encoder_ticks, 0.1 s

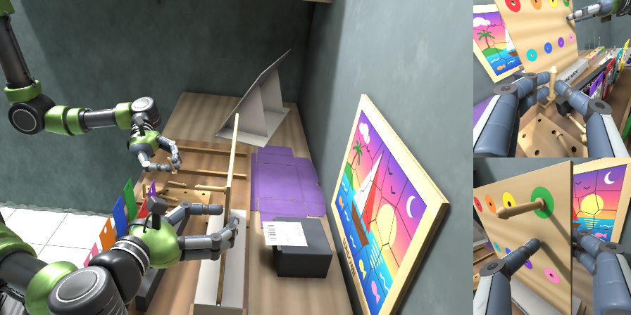R joints 41 20 87 94 -105 17, 637 -394 228, 91 41 0, 41 -91 0, 30, tips 0 -25 145, 12 23 147, -12 23 147. L joints -13 3 100 73 -85 2, 545 -87 144, 57 -82 -5, -78 -52 -34, 3, tips 0 11 146, 12 -10 147, -12 -10 147. Torso joints 585. Base. Camera 565 -845 614, 16 85 -50, 99 -13 9
2513,2277,3033,3122,857,2245,30,0,-25,145,12,23,147,-12,23,147,1905,2086,3190,2883,1075,2066,3,0,11,146,12,-10,147,-12,-10,147,585,0,0,2048

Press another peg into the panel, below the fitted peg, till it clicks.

2513,2276,3034,3122,857,2245,30,0,-25,145,12,22,147,-12,22,147,1827,2186,3159,2772,1039,1978,0,0,3,142,12,-4,145,-12,-4,144,585,0,0,2048
